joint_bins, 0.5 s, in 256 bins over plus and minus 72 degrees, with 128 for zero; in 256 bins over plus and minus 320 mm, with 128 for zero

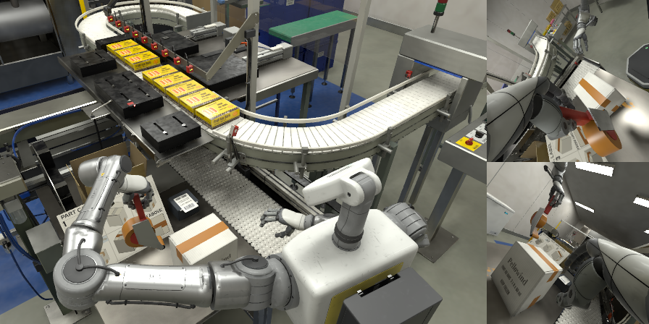R joints 14 46 -62 138 -23 -42 58, 444 -38 279, 46 41 -79, 58 53 62, 59, tips 13 14 134, 25 88 135, 7 89 135, -11 89 132. L joints 71 93 -57 105 127 -67 -64, 583 403 481, 23 6 -97, -7 100 5, 17, tips 16 -33 133, 27 -66 136, 7 -67 135, -11 -56 129. Torso joints 761. Base. Camera -355 493 1362, 70 -36 -62, -45 -89 1

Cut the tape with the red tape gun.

128 128 128 128 128 128 128 144 128 128 128 128 128 128 128 128 128 128 128 128 128 128 128 128 128 128 128 4 128 128 128 128 128 128 128 128 128 128 128 128 128 125 181 128
